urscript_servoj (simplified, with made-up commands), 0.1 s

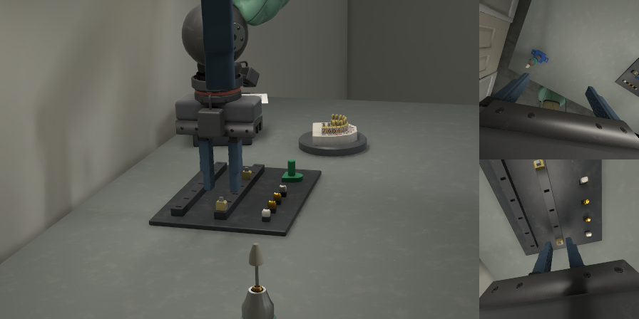R joints -52 139 29 102 116 -55 -36, 786 -360 60, 0 0 -100, -96 29 0, 27. L joints 108 33 -90 97 -74 97 -115, 773 72 319, 0 0 -100, 0 -100 0, 110. Torso joints 606. Base. Camera 762 698 437, 0 -95 -31, -100 1 -4
right: servoj([-0.9034, 2.4311, 0.5068, 1.7727, 2.0176, -0.9555, -0.6220])
right: rq_move(192)
left: servoj([1.8832, 0.5775, -1.5764, 1.6993, -1.2963, 1.6964, -2.0031])
left: rq_move(0)
set_torso([0.606])
set_base([0.000, 0.000, 0.0000])

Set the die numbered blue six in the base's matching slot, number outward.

right: servoj([-0.9004, 2.4375, 0.4992, 1.7704, 2.0258, -0.9497, -0.6271])
